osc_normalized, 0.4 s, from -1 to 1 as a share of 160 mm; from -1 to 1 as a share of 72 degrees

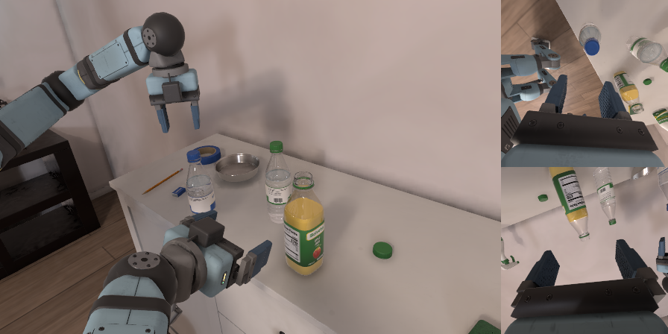R 530 239 209, 54 78 -32, -78 60 16, 94. L 424 506 305, 0 -1 -100, 100 8 0, 54. Camera 574 -153 538, -2 88 -47, 100 -3 -9

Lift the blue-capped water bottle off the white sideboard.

[-0.016, 0.255, -0.193, 0.100, -0.164, 0.099, -1.00, 0.025, 0.096, -0.129, 0.005, 0.003, -0.226, -0.15]
